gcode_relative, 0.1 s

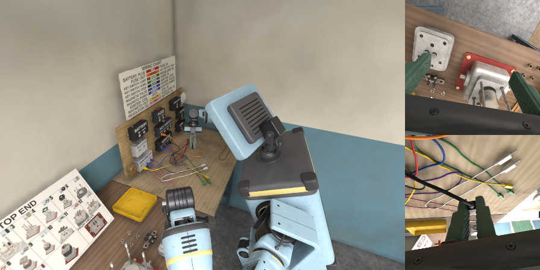R 529 -355 126, -16 55 -82, -96 -28 0, 11. L 340 336 229, 0 0 -100, -1 100 0, 110. Base. Camera 194 680 870, 22 -83 -52, -96 -28 4

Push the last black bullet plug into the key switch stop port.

T1 G91 G1 X4.2 Y-3.3 Z5.2 A-0.1 B0.1 C-6.4 S0.0
